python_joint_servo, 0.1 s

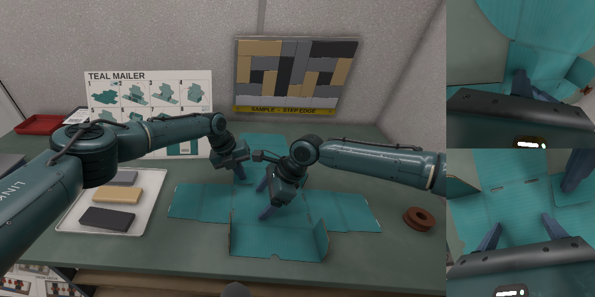R joints 78 35 -98 88 95 -57 -40, 489 -83 888, 1 38 -92, 100 0 1, 83. L joints 81 4 -104 44 116 -58 31, 585 -30 890, 0 -43 -90, -1 -90 43, 0. Torso joints 442. Base. Camera 112 5 1381, 78 4 -63, 5 -100 0
right.servo_j([1.361, 0.608, -1.707, 1.542, 1.656, -0.998, -0.703])
right.gripper.move(0.083)
left.servo_j([1.407, 0.070, -1.811, 0.773, 2.026, -1.014, 0.544])
left.gripper.move(0.000)
torso.move(0.442)
base.move(0.000, 0.000, 0.000)

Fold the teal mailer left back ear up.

right.servo_j([1.355, 0.608, -1.713, 1.547, 1.638, -0.980, -0.688])
left.servo_j([1.477, 0.064, -1.856, 0.844, 1.966, -1.025, 0.663])
